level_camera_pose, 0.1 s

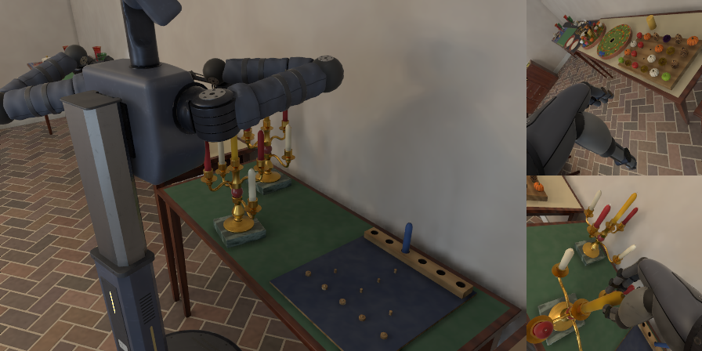R -110 473 1304, 0 100 -1, 43 1 90, 17, tips 15 28 124, 24 59 125, 5 61 125, -10 42 56, -22 42 51. L -642 466 1567, 0 100 0, 19 0 -98, 96, tips 15 12 123, 21 -106 124, 4 -106 125, -13 -107 122, -28 -104 102. Camera 889, -1 45 89, 100 3 0
R472618576500600499543501590017t500500500i500500500m500500500r500500500l500500500 L339616642500600500519500402096t500500500i500500500m500500500r500500500l500500500

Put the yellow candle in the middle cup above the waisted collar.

R472618576500600499543501590023t500498500i500503500m500504500 L340616642
